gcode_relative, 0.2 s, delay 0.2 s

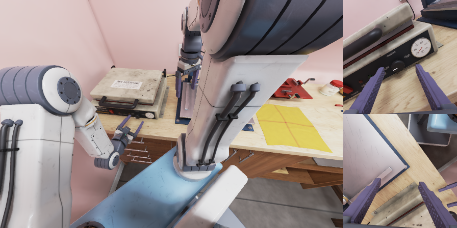R 501 -348 1135, 0 0 -100, 0 100 0, 80. L 632 -119 961, 64 -71 -28, -76 -53 -38, 66. Camera 221 -47 1463, 50 -39 -77, -61 -79 0

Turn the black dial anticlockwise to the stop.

T2 G91 G1 X-3.1 Y10.3 Z6.3 A6.7 B2.9 C-0.8 S79.6
